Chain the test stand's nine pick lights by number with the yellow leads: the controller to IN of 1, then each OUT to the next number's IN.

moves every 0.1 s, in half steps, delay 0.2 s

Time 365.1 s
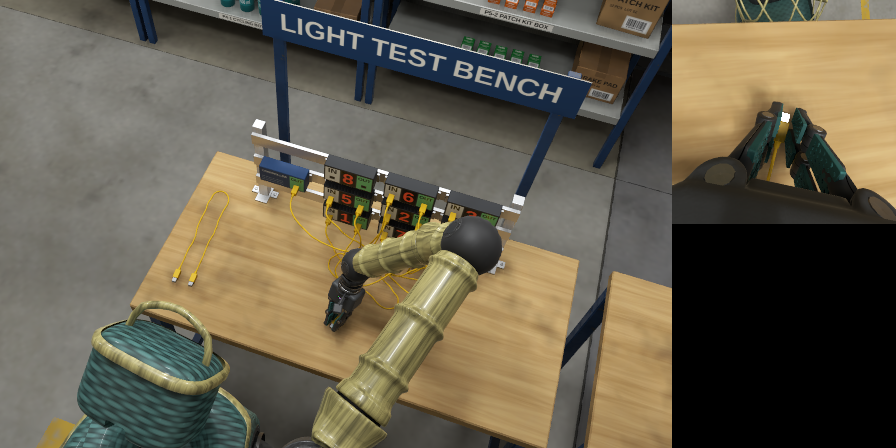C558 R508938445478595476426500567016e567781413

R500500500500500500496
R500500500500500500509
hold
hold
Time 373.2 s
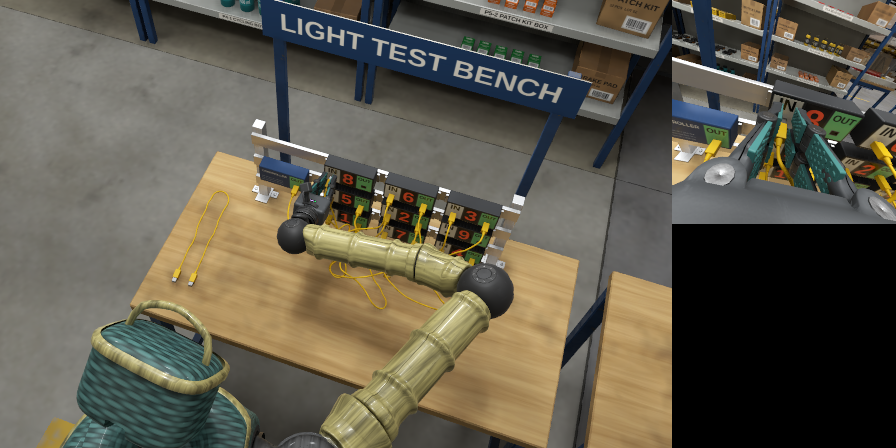C558 R500871513534531589593500464015e580815406

R505498513
R506500515
R506500515
R507500519
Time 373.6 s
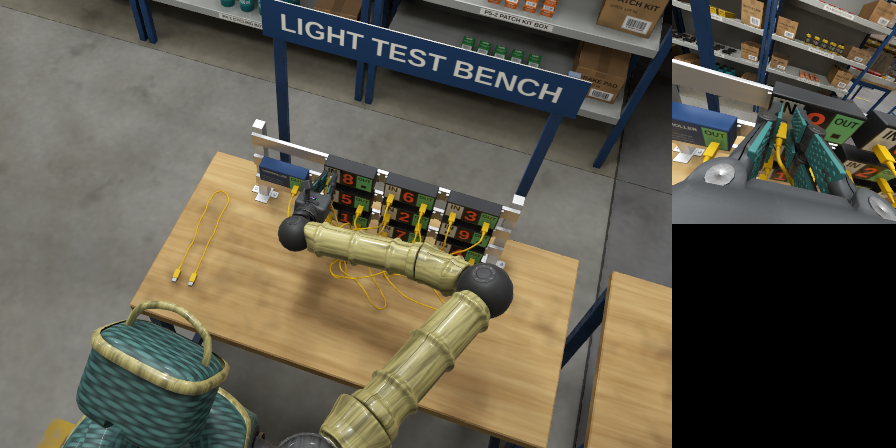C558 R500871514534532588593500464015e580814406

R507500523
R508500525
R509500522
R510500524
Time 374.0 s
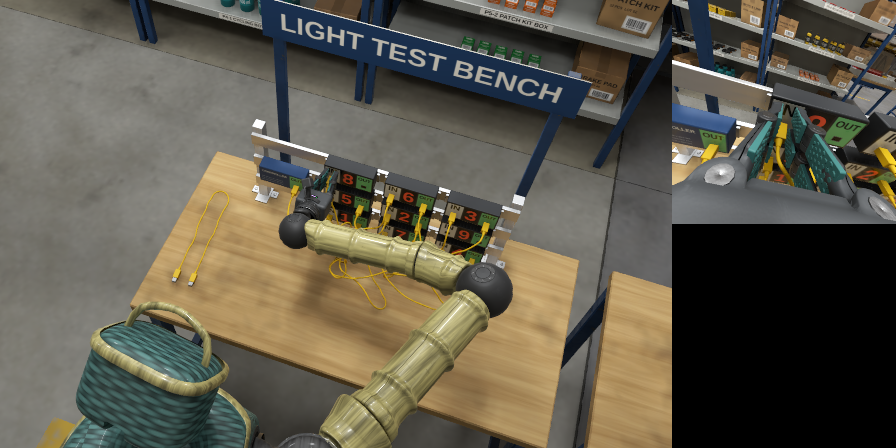C558 R501871515534533588593500464015e579814406

R508500520
R506500515
R503500510
R503500505
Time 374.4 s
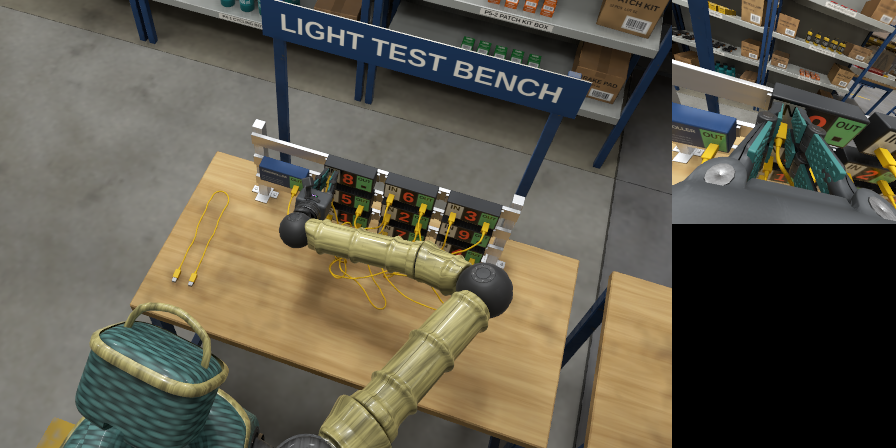C558 R501871515534533588593500464015e579814406

R501500502
R499500498
hold
hold
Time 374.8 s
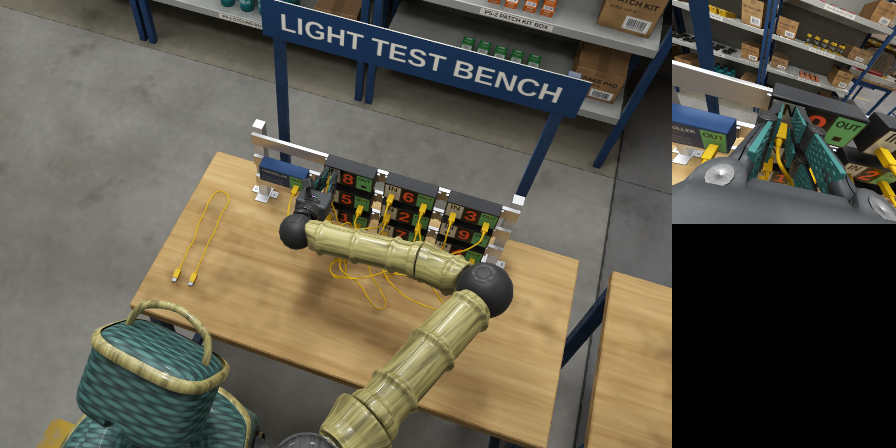C558 R501871515534532589593500464015e580814406

R499498498500500500521
hold
hold
hold
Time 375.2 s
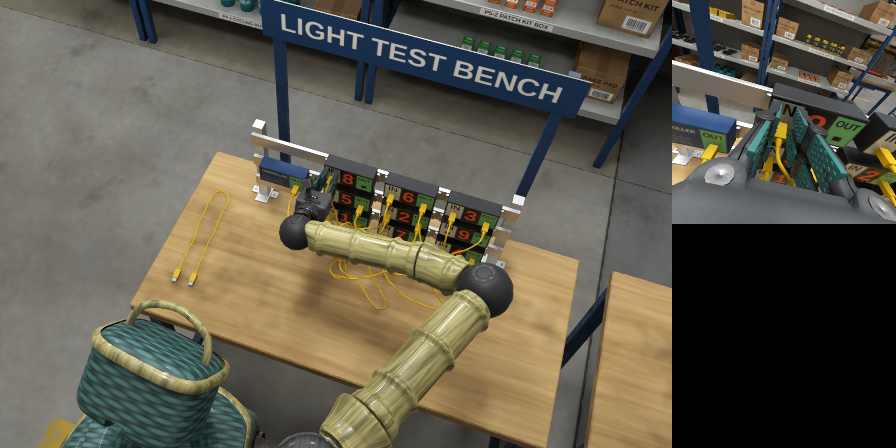C558 R501871515534531589593500464036e580814406

hold
R497500499
R495498491
R491494473
R481490454500498500500
R468488438499494498500
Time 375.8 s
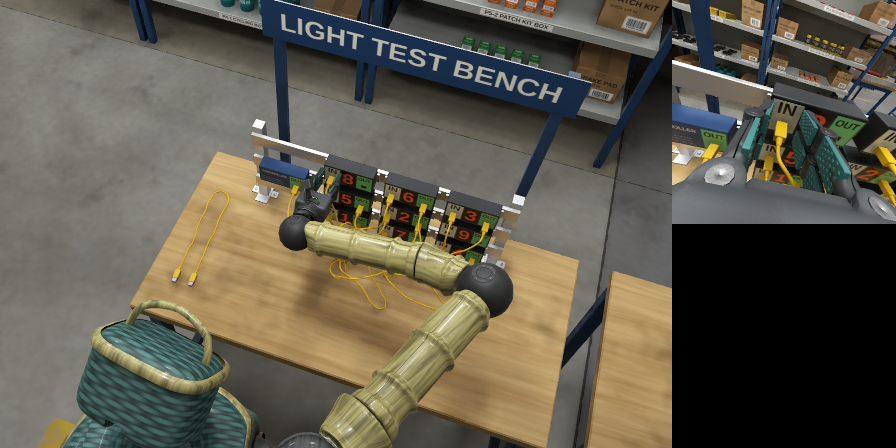C558 R500871513534531589593500464036e580814405

R454496436500480496500
R431522457501450488500
R417546478500428482500
R414556486501420479500
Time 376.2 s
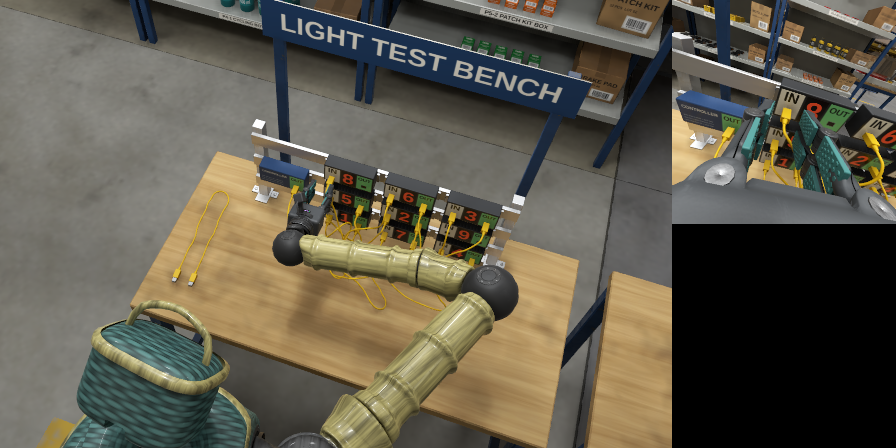C558 R491870501523531592597498476036e584813402

R412558487500418478500
R410558483501416475500
R412556482501416472500
R415556483503418471500
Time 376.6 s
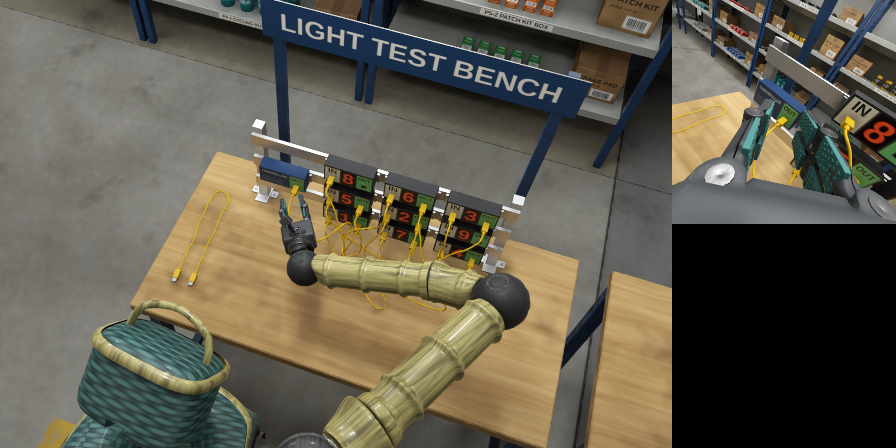C558 R473882498473531591592482534036e587812399

R417556482503418471500
R420558480501418470500
R421558482500418469500
R421560482501418468500
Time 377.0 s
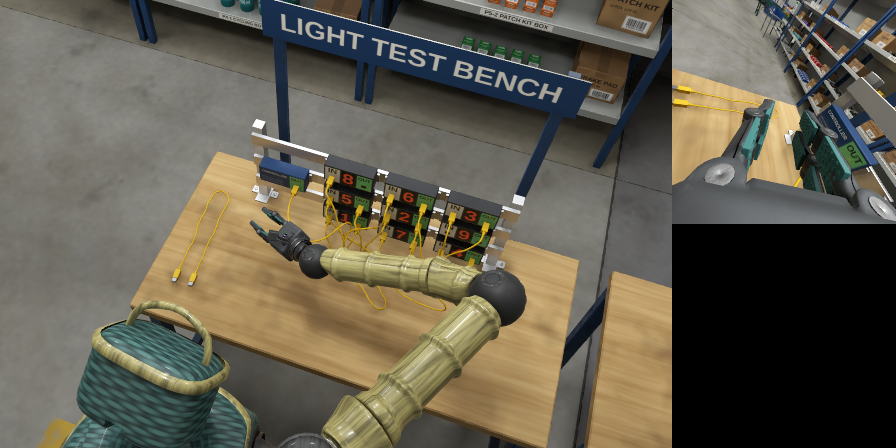C558 R454894493432539562551465579036e583814403

R421558482500420469500
R421558482497420468500
R421556482495422469500
R426552482494426471500e372516579
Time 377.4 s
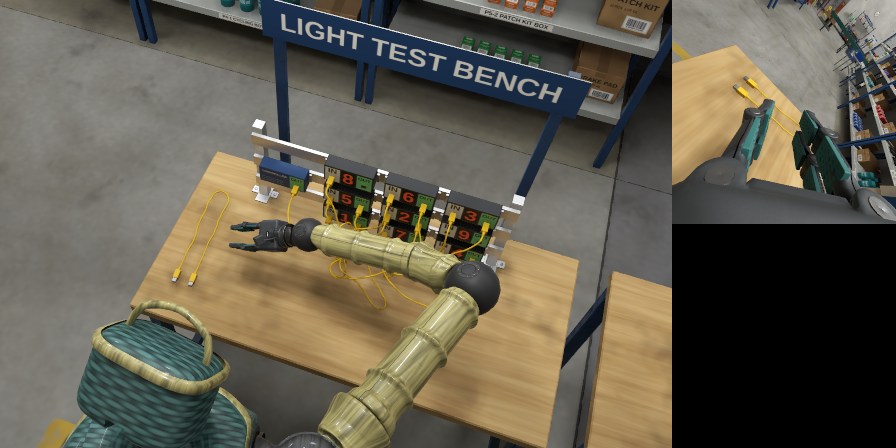C558 R437906489419556514489461591036e566821417

R431550484492432472500e361522574
R435548484491436473500e349518569
R436546486491440473500e342514559
R440544488489446474500e340520547
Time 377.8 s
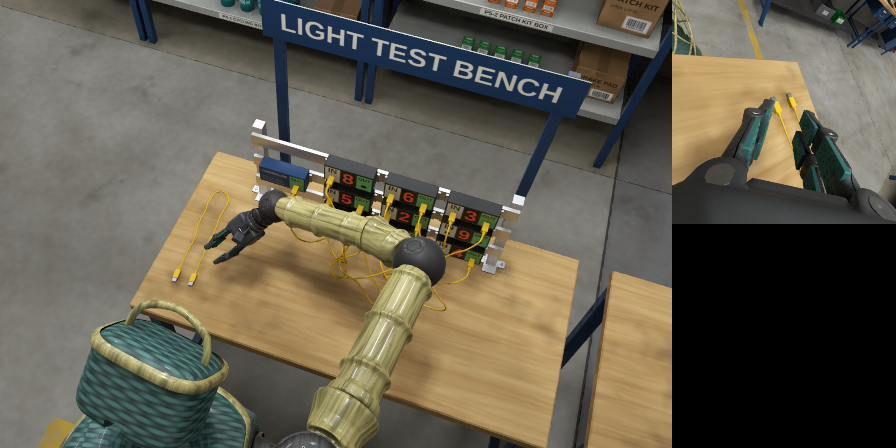C558 R422918485436571470435473571036e537826433

R444540488487450475500
R456532489490460480500
R466524491492470484500
R478518493494480489500
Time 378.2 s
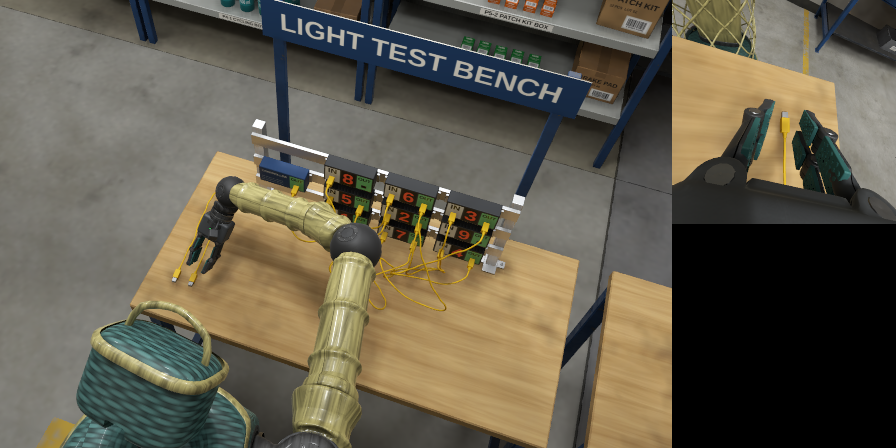C558 R409927483467575443409491541036e504830441

R485510497496488493500
R493506499499492494500
R495504498
R497500499500498500500
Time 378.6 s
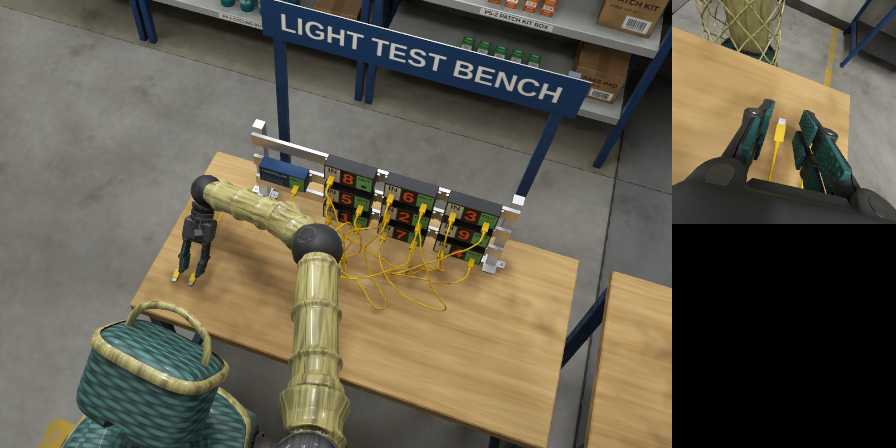C558 R405930482481574436404499528036e491833441

R500500500
hold
R500500500
hold
